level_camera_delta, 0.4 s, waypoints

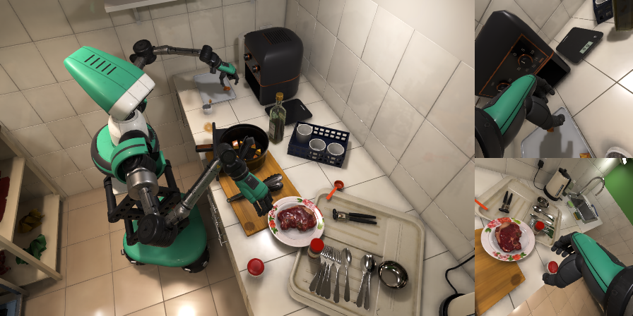R 36 861 514, -1 100 0, 82 1 -58, 54, tips 15 12 124, 21 81 126, 4 81 126, -12 82 122, -27 84 109. L -76 975 1316, -1 100 8, -98 1 -19, 32, tips 15 -14 124, 15 -79 125, 7 -43 74, -10 -40 66, -21 -39 59. Base. Camera 1123, -3 77 63, 100 4 0

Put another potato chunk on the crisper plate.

R500500500t500500500i500500500r500500500l500500500 L478519631491549502499t499500500i500500500m500500500r500500500l501500500 B500500500
